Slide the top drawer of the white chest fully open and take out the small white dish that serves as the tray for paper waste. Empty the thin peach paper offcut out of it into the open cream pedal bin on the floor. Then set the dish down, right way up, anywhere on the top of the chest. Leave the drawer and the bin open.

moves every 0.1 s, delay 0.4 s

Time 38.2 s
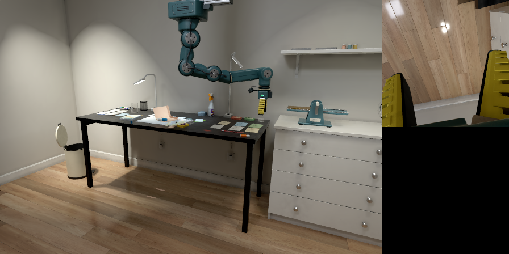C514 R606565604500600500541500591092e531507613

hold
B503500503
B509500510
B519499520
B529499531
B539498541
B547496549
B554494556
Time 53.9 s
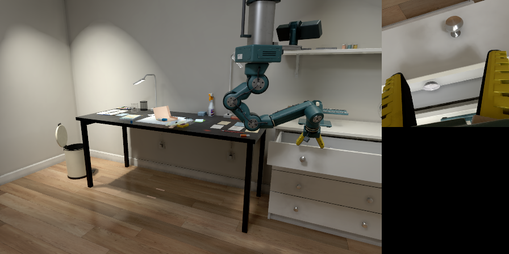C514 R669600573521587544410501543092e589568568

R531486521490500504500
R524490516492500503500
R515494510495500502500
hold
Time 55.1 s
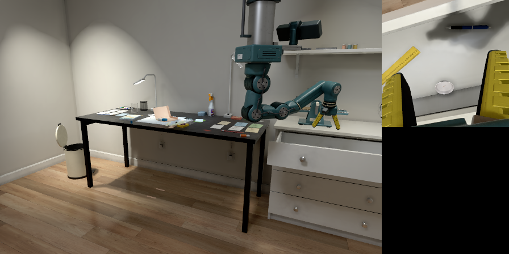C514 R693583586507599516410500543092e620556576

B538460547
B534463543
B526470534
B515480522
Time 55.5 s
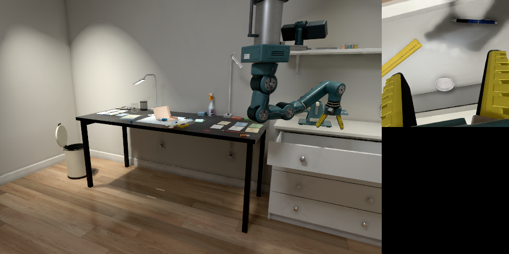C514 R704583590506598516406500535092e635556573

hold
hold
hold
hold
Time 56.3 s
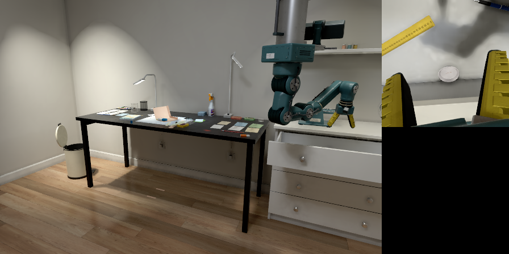C514 R718583594504598517403500523092e649556569

R508524526508506498500
R510528531510507497500
R511532534510507496500
R511534534510507496500
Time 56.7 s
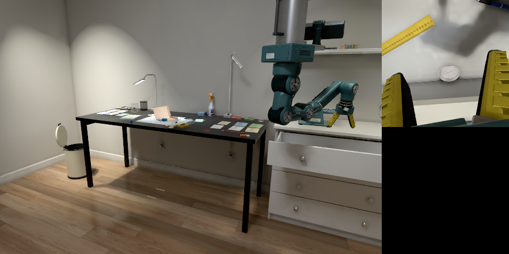C514 R719585596505598520403500525092e648557569

R512535534509507496500
R512536533507506497500
R513537532506504497500
R513536531505503497500
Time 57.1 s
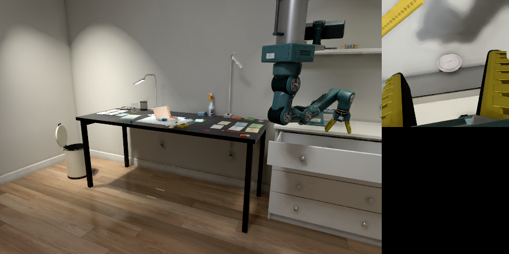C514 R724598609511594531406500534092e647563570

R512535527
R510531524502501498500
R508524518
R505517512
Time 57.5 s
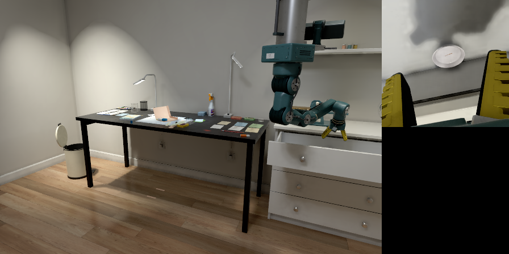C514 R729613623517590539409499541092e649566574

R504509506
hold
hold
R499500500
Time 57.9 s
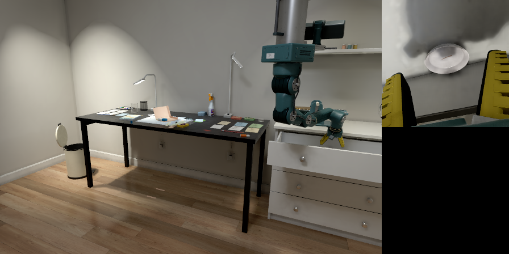C514 R732625632519589541409500542092e653567579

R500501501
R503507506
R506514510501500500500
R507517513
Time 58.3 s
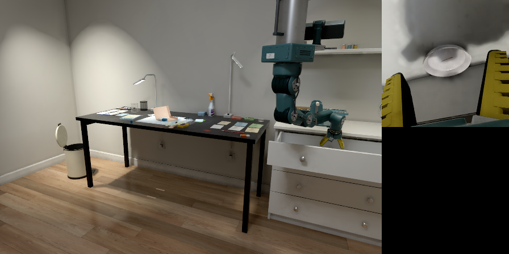C514 R733626633519589541409500542092e653567579

R506518512501500499500
R504516511
R503513508
R502507504
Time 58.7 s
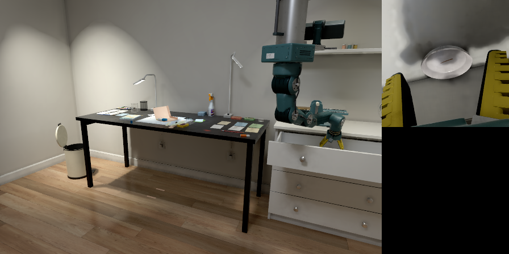C514 R735630636519589542409500542092e656567582

R501502501
hold
R500500500500500500460
R500500500500500500460
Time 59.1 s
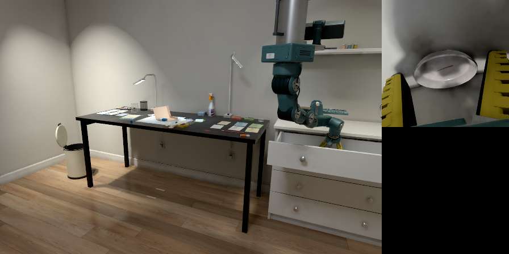C514 R737637640520588542409500542092e659566585

R500500500500500500460
R500500500500500500460
R500500500500500500490
R500500500500500500490
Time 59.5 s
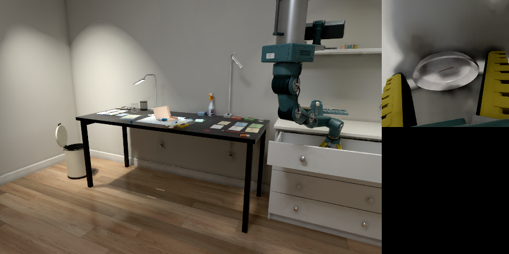C514 R737637640520588542409500542082e659566585

R500500500500500500490
R500500500500500500490
hold
hold
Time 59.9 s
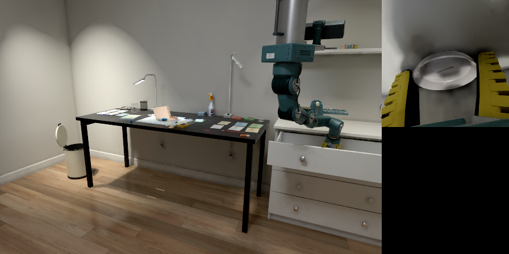C514 R737637640520588542409500542076e659566585

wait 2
R496491492
R492481483
R489474476
R488469475
R488464474
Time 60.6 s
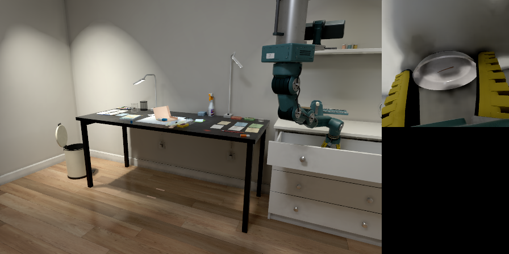C514 R737637640520588542409500542076e658567584

R487463472
R485462472
R482462473
R475464476
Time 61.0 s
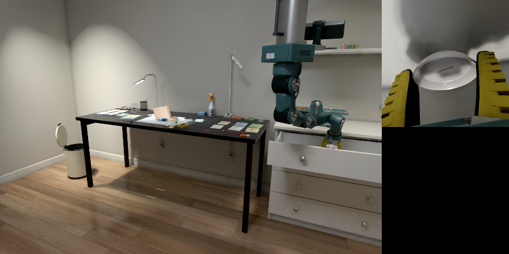C514 R733627631521588542410501543076e652568577

R467467479
R459472485
R453478490500499501500
R449482495
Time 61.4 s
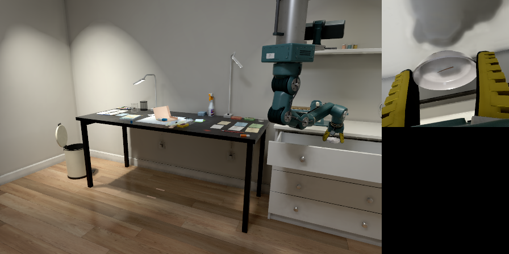C514 R726611619521588543410501543076e644568569

R447485497
R446486498500499501500
R445486498
R446486498
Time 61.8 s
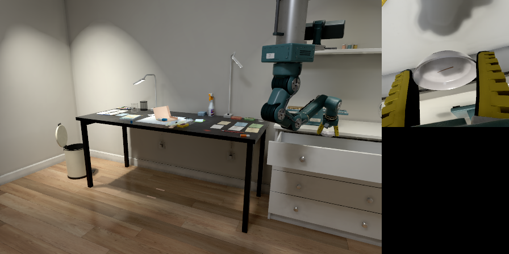C514 R707597612521588543409501542076e626569560

R446486499500498501500
R449487499
R453489498
R463491499
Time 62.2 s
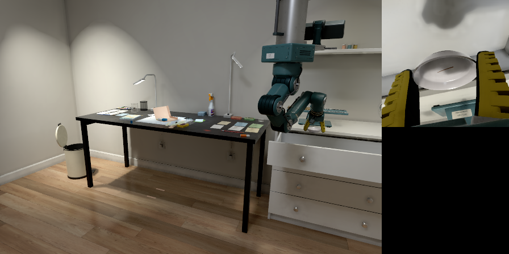C514 R684591611521588543409501542076e611568548

R474494499
R487497500
hold
R499500501
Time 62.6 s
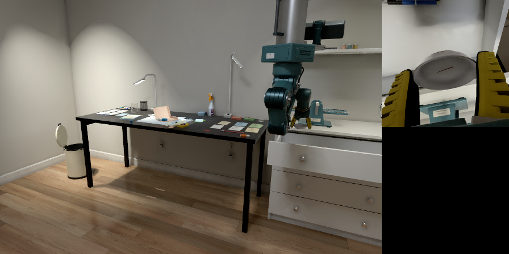C514 R663586610520588543409501541076e607570535

hold
hold
B499502500
B497504500
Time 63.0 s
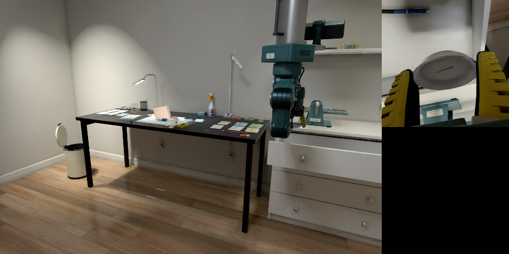C514 R659585610519588543409500541076e608571533

B495507500
B493510500
B491513500
B489515500
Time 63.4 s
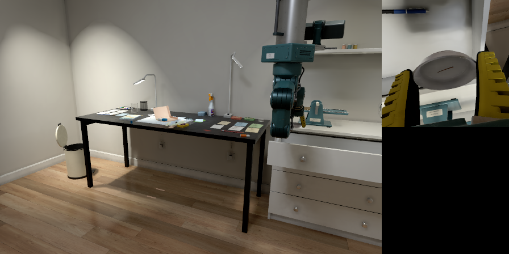C514 R658585610519588543409500541076e607571534

B487518500
B485521500
B483523499
B481525499
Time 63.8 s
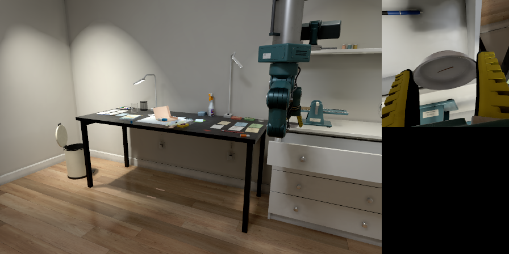C514 R653585613519588543409500541076e601571537

B479528500
B477531500
B476534500
B474536500
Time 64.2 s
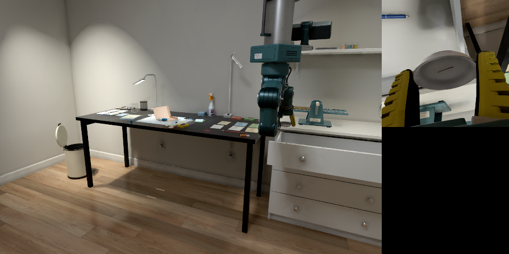C514 R643585617519588543409500541076e590571542

B472538500
B470540499
B469542499
B468544500
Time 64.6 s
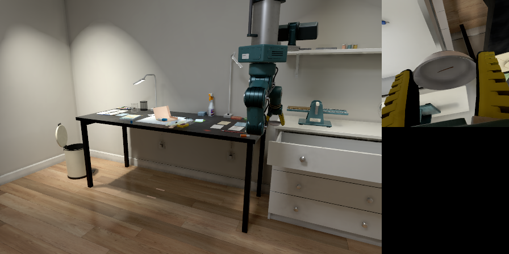C514 R628585625519588543409500541076e575571549

B466546500
B464548500
B463550500
B462552500
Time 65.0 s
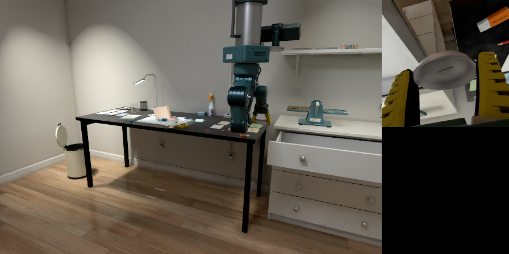C514 R611585632519588543409500541076e560571556

B461553499
B460555499
B459556500
B457557500
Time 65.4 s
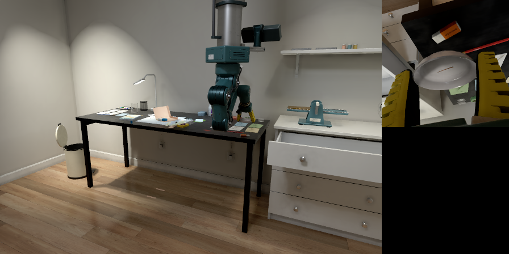C514 R588585643519588543409500541076e537571567

B457558499
B457559499
B456560500
B455561500
